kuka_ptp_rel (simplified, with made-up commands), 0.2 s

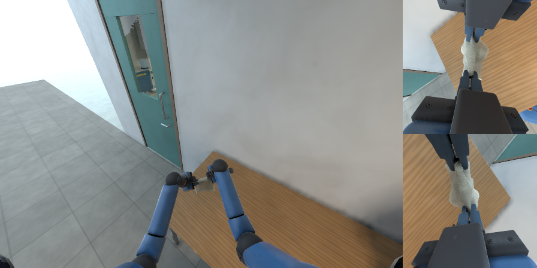R joints -16 21 89 1 -88 -93, 617 -61 256, 35 11 -93, 88 29 37, 8. L joints -11 10 97 21 -75 -71, 585 38 253, 43 -45 -78, -90 -22 -37, 8. Torso joints 816. Base. Head 0 38. Camera 119 5 996, 79 0 -62, 0 -100 0

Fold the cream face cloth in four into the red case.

R: PTP_REL {A1 -0.23, A2 0.10, A3 -0.12, A4 -0.18, A5 -0.01, A6 0.19}
R: GRIP(4.9)
L: PTP_REL {A1 0.27, A2 -0.06, A3 0.04, A4 0.23, A5 -0.04, A6 -0.23}
L: GRIP(4.5)
SET_base({forward -7.7, left -22.6, turn_left -4.57})
